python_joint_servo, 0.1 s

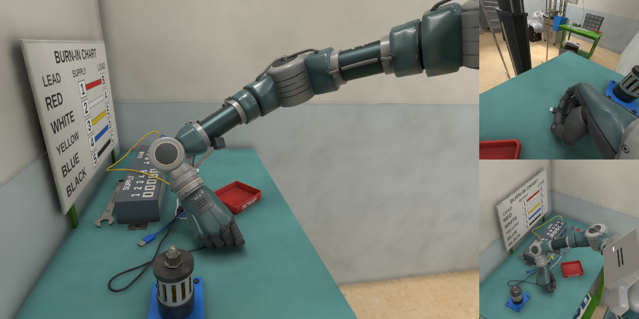R joints 65 46 -93 64 121 -89 -90, 432 -252 815, -43 -13 -89, -33 95 1, 1, tips 19 35 105, 19 59 107, 6 43 66, -10 40 59, -21 40 53. Torso joints 735. Base. Camera 516 203 1194, -18 -91 -39, -98 17 4
arm.servo_j([1.135, 0.807, -1.630, 1.119, 2.116, -1.561, -1.565])
arm.gripper.move(0.001)
arm.move_thumb(0.019, 0.035, 0.105)
arm.move_index(0.019, 0.059, 0.107)
arm.move_middle(0.006, 0.043, 0.066)
arm.move_ring(-0.010, 0.040, 0.059)
arm.move_little(-0.021, 0.040, 0.053)
torso.move(0.735)
base.move(0.000, 0.000, 0.000)

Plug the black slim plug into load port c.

arm.servo_j([1.129, 0.804, -1.632, 1.113, 2.113, -1.558, -1.570])
arm.gripper.move(0.000)
arm.move_thumb(0.019, 0.043, 0.101)
arm.move_index(0.020, 0.050, 0.103)
arm.move_middle(0.006, 0.044, 0.064)
arm.move_ring(-0.010, 0.042, 0.057)
arm.move_little(-0.021, 0.041, 0.052)
